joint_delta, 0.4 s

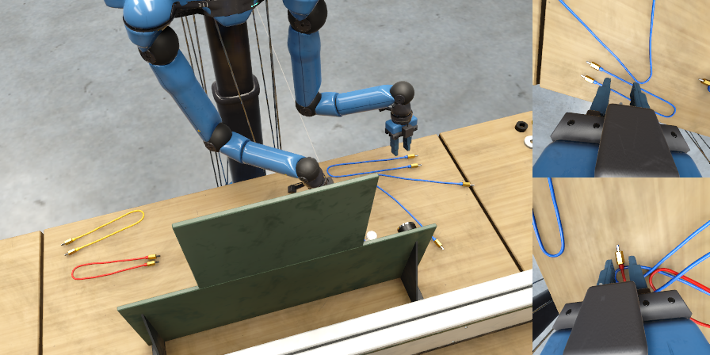R joints -50 16 80 13 -80 -39, 377 210 47, 1 36 -93, 100 -3 0, 28. L joints 59 -4 122 12 -107 -44, 297 490 133, 26 4 -96, 18 -98 0, 37. Torso joints 833. Base. Camera 1206 -140 1473, -57 10 -82, 24 97 -6

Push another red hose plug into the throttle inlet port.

R492513437504546482500 B500500500
